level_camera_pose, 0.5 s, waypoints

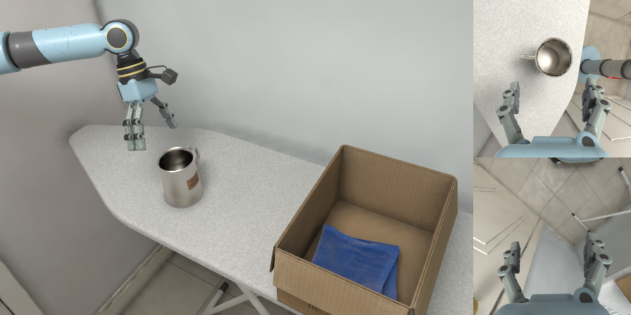R 47 643 35, 0 100 0, -22 0 98, 104. L -230 545 719, 17 93 -32, -47 -21 -86, 104. Camera 1568, -6 65 76, 100 9 0
R512661259500600500478500598104 L443636430517593468453479414104

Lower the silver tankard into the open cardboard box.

L448637429536583458503454411104
